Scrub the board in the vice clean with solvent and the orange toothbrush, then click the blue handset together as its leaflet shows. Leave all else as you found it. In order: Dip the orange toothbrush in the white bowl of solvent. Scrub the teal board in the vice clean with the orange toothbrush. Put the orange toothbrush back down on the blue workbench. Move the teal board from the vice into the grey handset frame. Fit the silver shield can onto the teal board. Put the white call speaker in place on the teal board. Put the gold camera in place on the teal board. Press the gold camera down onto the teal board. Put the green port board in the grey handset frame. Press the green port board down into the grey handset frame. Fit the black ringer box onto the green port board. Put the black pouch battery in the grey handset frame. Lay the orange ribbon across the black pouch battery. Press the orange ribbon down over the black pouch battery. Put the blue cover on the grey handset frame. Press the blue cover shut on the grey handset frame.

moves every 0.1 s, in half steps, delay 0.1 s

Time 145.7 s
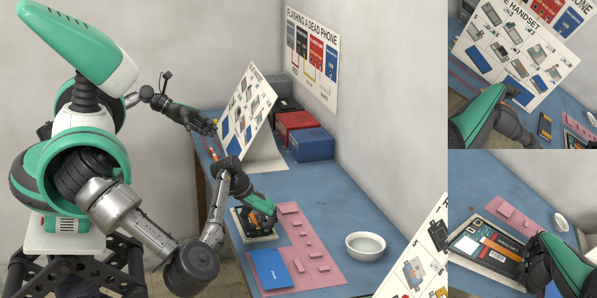C525 R515711566489599497599511512002t517533607i519557608m506543569r490541561l479540556e477678483 L475678674552543426431470434096t515512623i521394624m504394625r487393622l472396602e358674657

Rt500498500i500502500
Rt500497500i500503500
Rt500498500i499505500m500500501r500500501l500500501
hold
hold
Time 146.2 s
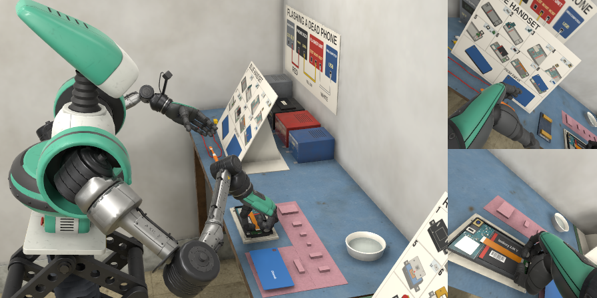C525 R515711566489599497599511512006t518530607i519560607m506543569r490541562l479540556e477678483 L475678674552543426431470434096t515512623i521394624m504394625r487393622l472396602e358674657

R500496500m500500501
R499488498
R499480498m500500501r500500501l500500501
R500478500t500501499m500500502r500500502l500500502
R498482501m500500503
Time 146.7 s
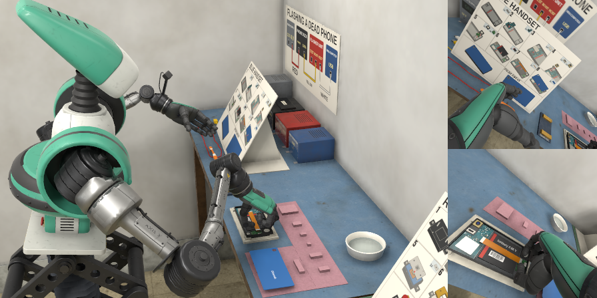C525 R515709566489599497599511512008t518530607i518563607m506543570r490541563l479540557e477678483 L475678674552543426431470434096t515512623i521394624m504394625r487393622l472396602e358674657

Rr500500502
R500498500m500500502l500500501
hold
Rr500499501
R500500510501500494500
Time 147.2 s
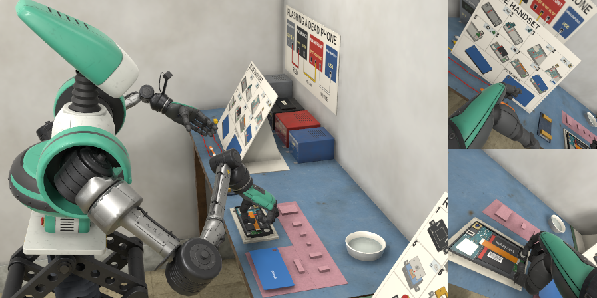C525 R515706566489599497599511512007t518531606i518563608m506543574r490541565l478539559e478677484 L475678674552543426431470434096t515512623i521394624m504394625r487393622l472396602e358674657

R502504529504500485500
R502508546505500474500
R502510553506500468500e503508528
R502512546506500471500
R502514526
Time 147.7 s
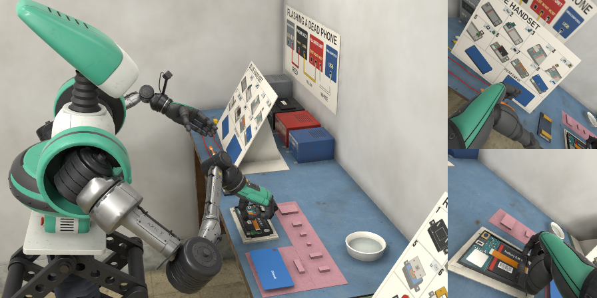C525 R516708575506600500599494512007t518531606i518563608m506543574r490540566l478540559e478679488 L475678674552543426431470434096t515512623i521394624m504394625r487393622l472396602e358674657

R499514508501500494500
R498510501
R499508498
R499508498
R499508498
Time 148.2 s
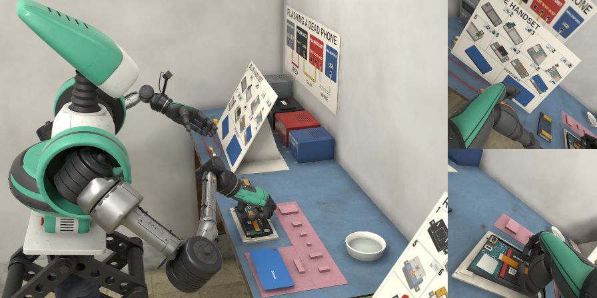C525 R517711578513599502598487512007t518531606i518563608m506543574r490540566l478540559e477680490 L475678674552543426431470434096t515512623i521394624m504394625r487393622l472396602e358674657

R499510498
R499512498t500498502
R499514498t500498503
Rt500497504
R502514499
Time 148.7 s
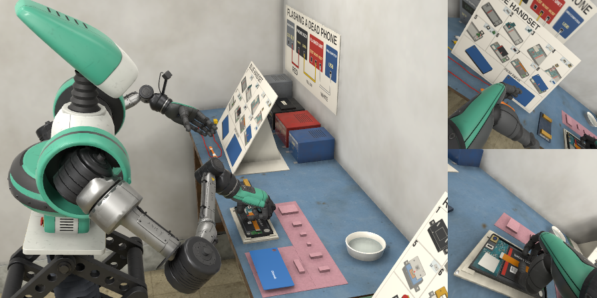C525 R516711579513599502598486512005t517534604i518563608m506543574r490540566l478540559e477681490 L475678674552543426431471434096t515512623i521394624m504394625r487393622l472396602e358674657

Rt501495505
Rt501495505
Rt501494505
R503512498t501494505
R506508498t501493506
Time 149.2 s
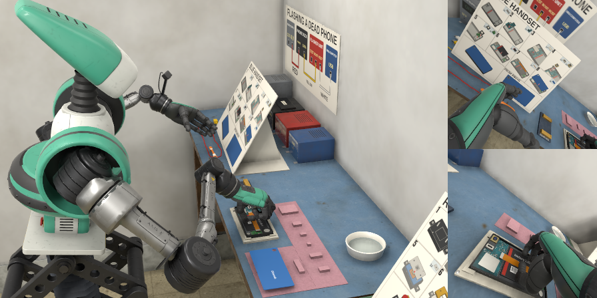C525 R516711579513599502598487512005t517534604i518563608m506543574r490540566l478540559e477681490 L475678673552543426431471434096t515512623i521394624m504394625r487393622l472396602e358674657

R509504498
R509500498
R509496498
R510490500t501497502
R508480487t501499501
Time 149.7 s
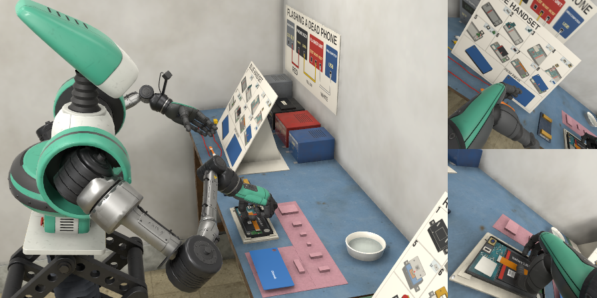C525 R518710579513599502598487512010t518528609i518563608m506543574r490540566l478540559e478680491 L475678674552543426431470434096t515512623i521394624m504394625r487393622l472396602e358674657

R505470464498498501500t500502498
R504474432498498504500t500504497e494478439
R505486406495498506500t499504497e484474415
R504496392493496508500e472470403
R503500388493496508500e463464400
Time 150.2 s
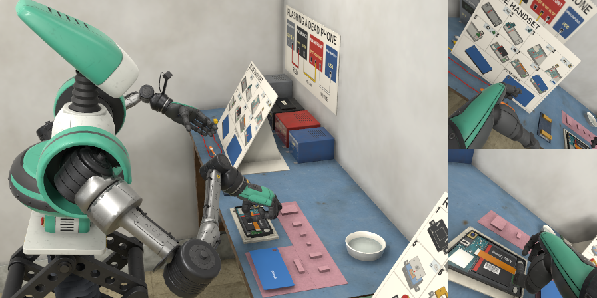C525 R519705565511599500599489513008t518530608i518563608m506543574r490540566l478540559e477676479 L475678674552543426431470434096t515512623i521394624m504394625r487393622l472396602e358674657

R505500386494498509500e457458402
R506500388494498509500e450450407
R504500395493496508500e450446417
R504500405495496506500e451446432
R502500433496498505500e465458454
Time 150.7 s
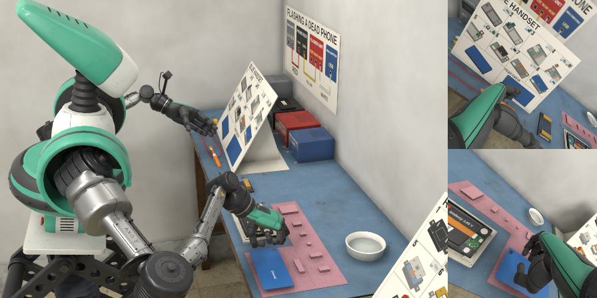C525 R521705535504600494599497517007t517531607i518563608m506543574r490540566l478540559e465664453 L475678674552543426431471434096t515512623i521394624m504394625r487393622l472396602e358674657

R502500469
hold
hold
hold
Rt500500501i500501502m500500501
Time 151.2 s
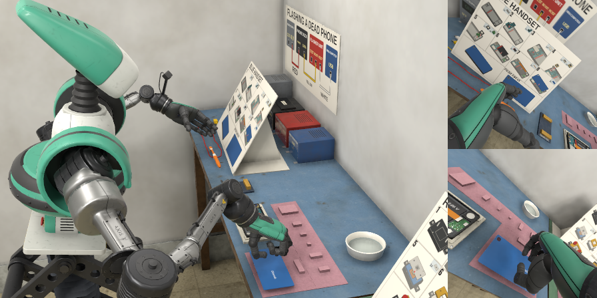C525 R521705527501600493598500518007t517531607i518563608m506543574r490540566l478540559e460658447 L475678674552543426431470434096t515512623i521394624m504394625r487393622l472396602e358674657

Rt501494508i499510511m499501511
Rt501478517i499524518m498512533
Rt499464515i503536513m499542547
Rt500465508i506531505m500555539
Rt498478500m502549517
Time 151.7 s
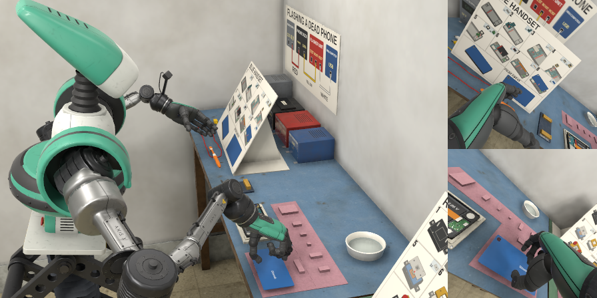C525 R521705527501600493598500518046t518511623i517588625m505555608r490540566l478540559e460658447 L475678674552543426431470434096t515512623i521394624m504394625r487393622l472396602e358674657

Rt498490498i504507499m502527502
Rm501512499
hold
hold
R500502500t500502501i500498501m500498500
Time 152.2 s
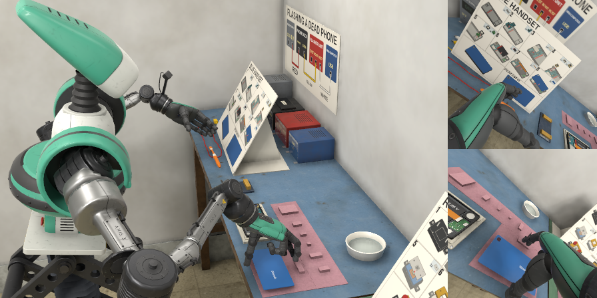C525 R521705527501600493598500518096t515488623i524606624m507606625r490540566l478540559e460658447 L475678674552543426431470434096t515512623i521394624m504394625r487393622l472396602e358674657

R502506499t500504501i500497501m500497500
R502508499t500507502i500499500m500499500
R500506500t500510502i500498500m500498500r500501498l501500499
R500506500t500503500i500496500m500495500r500501500l501500501
R499508498t500502500i500497501m500498500l501500500
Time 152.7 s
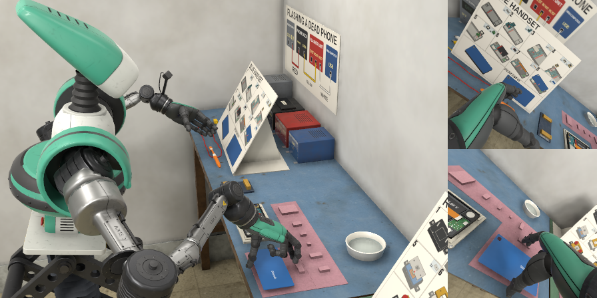C525 R521706526501600493598500518095t515494625i524603625m506604625r490540566l479540559e460659447 L475678674552543426431470434096t515512623i521394624m504394625r487393622l472396602e358674657

R499510498t500497499i500497500m500498500r500500501l500500501
R502510499t500501500i500496500m500496500
R500512500
R500514500
R500510500t500497499
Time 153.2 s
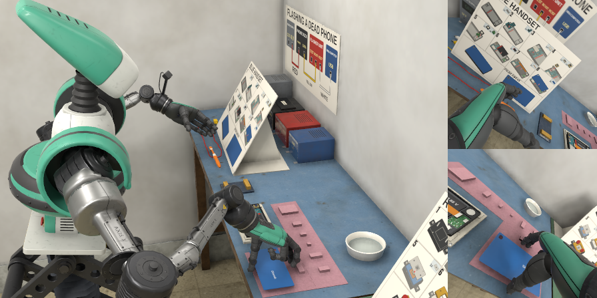C525 R521709526501600493598500518086t515497625i524597625m506598625r490541566l479540560e460660447 L475678674552543426431470434096t515512623i521394624m504394625r487393622l472396602e358674657

Rt500500499
Rt500501500
Rt500503500i500496500m500497500
Rt500506500i500494500m500495500
Ri500494500
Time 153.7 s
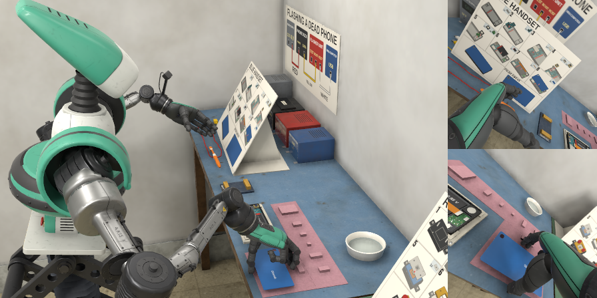C525 R521710526502600493598500518085t515497624i524596625m506597625r490541566l479540560e459660448 L475678674552543426431470434096t515512623i521394624m504394625r487393622l472396602e358674657

Rt500505500i500494500m500495500
Rt500506500i500493500m500495500
Rt500506500m500495500
Rt500501500i500498500m500495500
Rt500504501i500496501m500498500
